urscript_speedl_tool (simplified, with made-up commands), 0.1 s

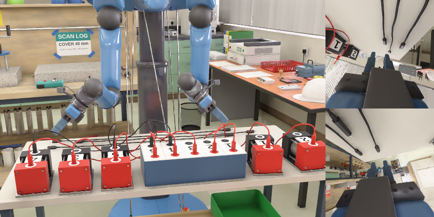R -421 481 1306, -68 72 -11, 10 -5 -99, 22. L 251 483 1420, 70 69 -18, 12 14 98, 27. Base. Camera 1399, 0 29 96, 100 1 0

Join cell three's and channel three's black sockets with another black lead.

right: speedl(in_tool([0.070, -0.005, 0.063, 0.01, -0.27, -0.24]), a=5)
right: rq_move(197)
left: speedl(in_tool([0.056, 0.015, 0.066, -0.31, -0.21, 0.19]), a=5)
left: rq_move(183)
set_base([0.000, 0.000, 0.00])
